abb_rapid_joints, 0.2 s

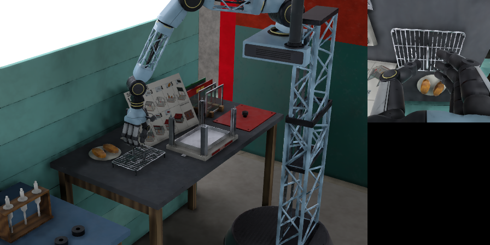R joints -50 73 -2 80 5 27 -39, 551 550 116, 0 0 -100, 11 99 0, 32, tips 0 -30 176, 30 26 178, 0 26 178, -30 27 178. Torso joints 884. Base. Camera -816 2552 1275, 45 -80 -40, -87 -49 0
MoveAbsJ [-49.6,73.5,-2.1,79.8,4.7,26.7,-39.1], vmax, fine, tool0;
g_MoveTo 32.4;
Set_thumb [0.0,-29.7,175.7];
Set_index [30.3,25.7,178.1];
Set_middle [0.0,26.0,177.8];
Set_ring [-30.3,26.8,177.9];
Set_torso [883.9];
Set_base [0.0,0.0,0.0];

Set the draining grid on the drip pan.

MoveAbsJ [-49.5,75.2,-2.0,78.5,4.6,26.1,-39.0], vmax, fine, tool0;
g_MoveTo 20.1;
Set_thumb [0.0,-23.7,175.7];
Set_index [30.3,20.7,178.1];
Set_middle [0.0,22.0,177.8];
Set_ring [-30.3,21.8,177.9];
